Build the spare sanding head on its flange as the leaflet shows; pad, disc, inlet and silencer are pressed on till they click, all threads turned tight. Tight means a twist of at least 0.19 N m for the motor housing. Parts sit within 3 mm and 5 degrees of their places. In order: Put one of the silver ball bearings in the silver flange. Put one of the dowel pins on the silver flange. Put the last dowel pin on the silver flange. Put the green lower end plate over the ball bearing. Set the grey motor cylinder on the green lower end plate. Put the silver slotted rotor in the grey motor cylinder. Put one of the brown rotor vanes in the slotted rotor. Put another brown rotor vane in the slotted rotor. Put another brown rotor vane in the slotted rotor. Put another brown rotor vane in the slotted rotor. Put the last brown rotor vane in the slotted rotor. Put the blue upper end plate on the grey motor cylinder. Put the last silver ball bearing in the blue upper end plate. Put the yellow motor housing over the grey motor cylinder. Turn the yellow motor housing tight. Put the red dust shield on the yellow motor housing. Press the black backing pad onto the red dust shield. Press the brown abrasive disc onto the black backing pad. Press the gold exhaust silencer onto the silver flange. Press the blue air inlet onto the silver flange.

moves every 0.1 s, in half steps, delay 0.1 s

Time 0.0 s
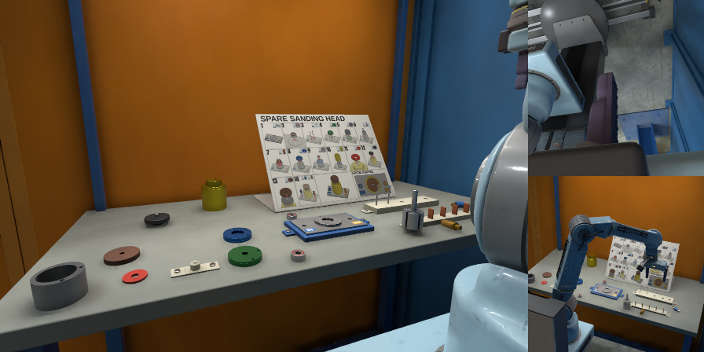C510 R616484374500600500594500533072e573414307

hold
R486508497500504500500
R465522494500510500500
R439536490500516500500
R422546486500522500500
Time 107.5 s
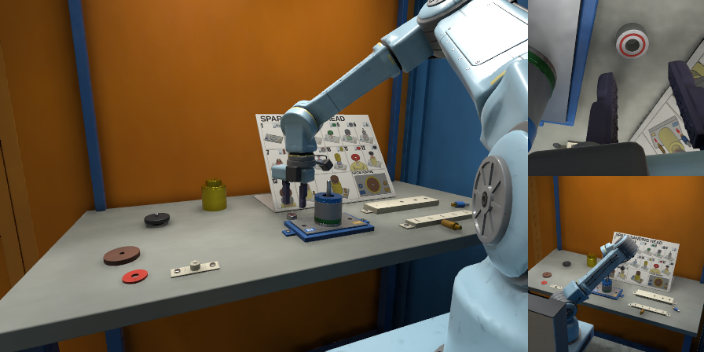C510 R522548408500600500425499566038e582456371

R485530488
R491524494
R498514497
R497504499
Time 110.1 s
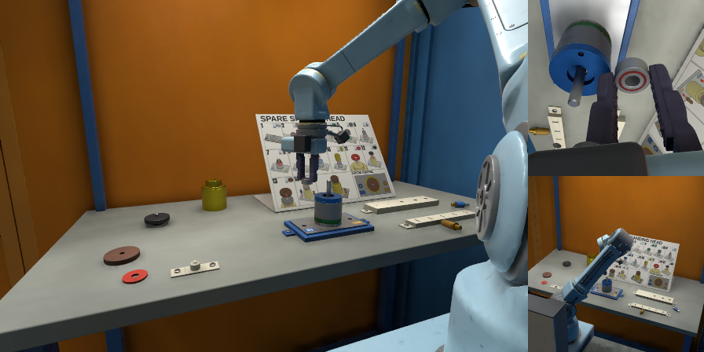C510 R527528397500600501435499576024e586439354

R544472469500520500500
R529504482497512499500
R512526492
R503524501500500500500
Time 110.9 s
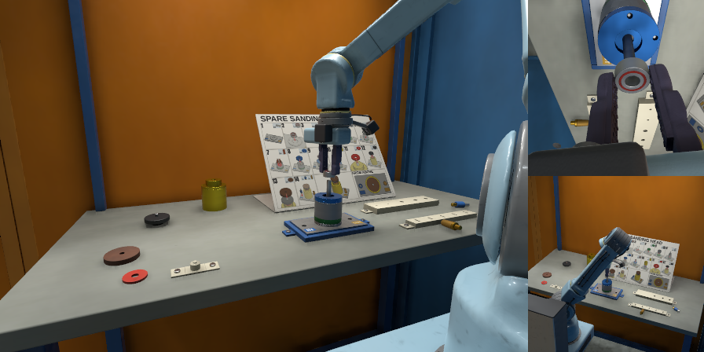C510 R537525390501600501447500585024e592434344

R500504500
R500508500
R500510500
R500510500
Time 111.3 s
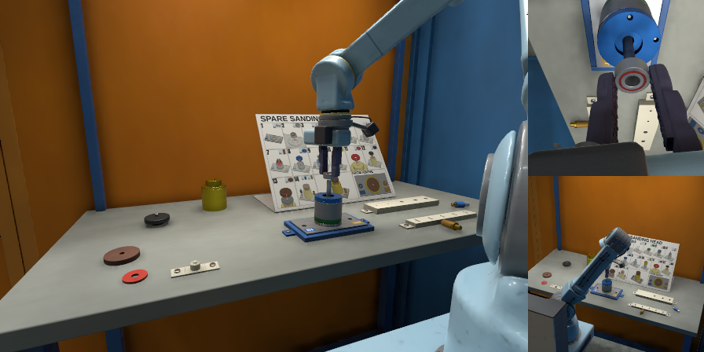C510 R537526390501600501447500585024e592434345

R500510500
R500510500
R500510500
R500510500
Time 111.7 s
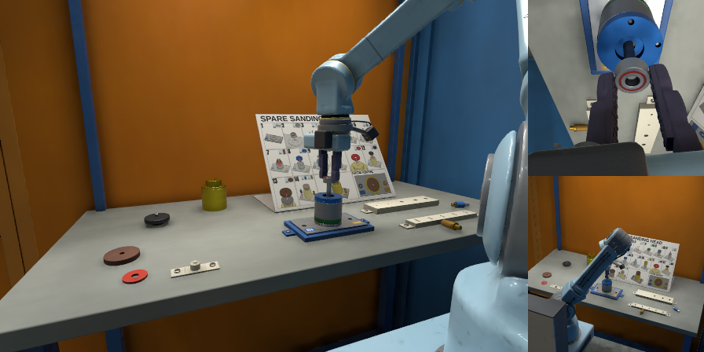C510 R537528390501600500447500585024e592435346

R500510500
R500510500
R500510500
R500510500
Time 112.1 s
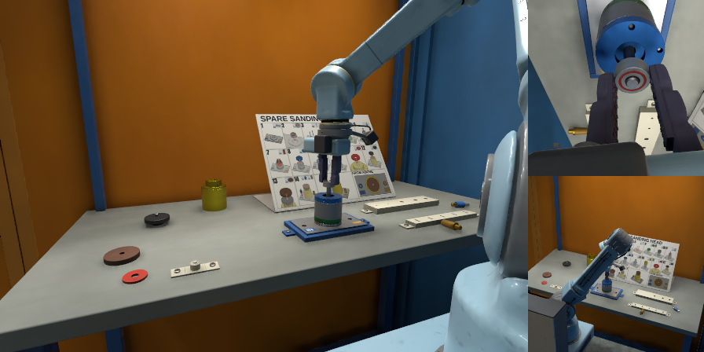C510 R537530390501600501447500585024e591436347

R500510500
R500512500
R499510498
R497510499
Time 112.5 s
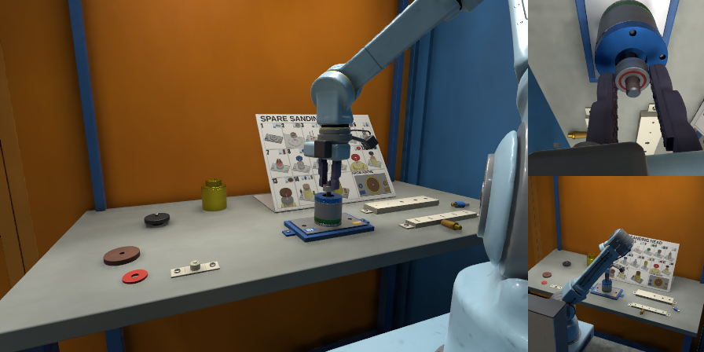C510 R537533390501600500447500585024e591437349

R500510500
R500510500
R500510500
R500510500
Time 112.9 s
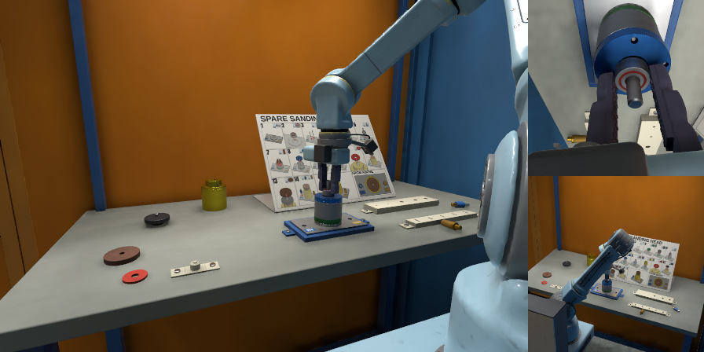C510 R536535390501600501447500585024e591438350

R500508500
R500506500500500500510
R500504500
hold
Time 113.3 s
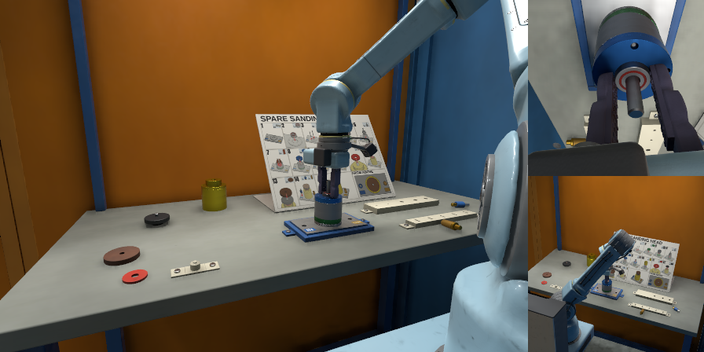C510 R536537390501600500447500585028e591439351

hold
hold
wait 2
R502494499
R499472498e505490485
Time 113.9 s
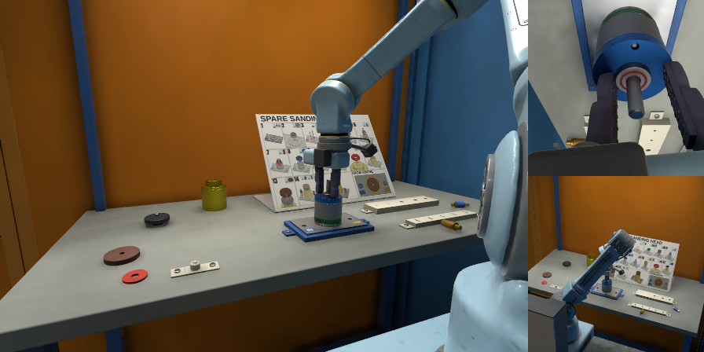C510 R536537390501600501447500585034e591439351

R491452497e499482477
R464450488500502500500e479478483
R433462481
R412486485500504500500
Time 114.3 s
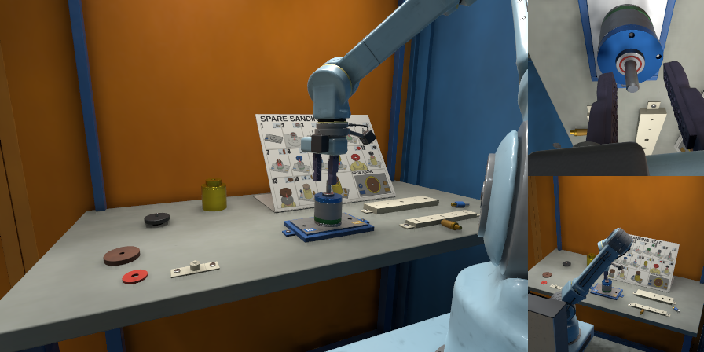C510 R533528389501600501448500585034e590435347

R402504499500506500523
R404510524
R410506549500504500500e438538562
R418502565500504500500e442544561
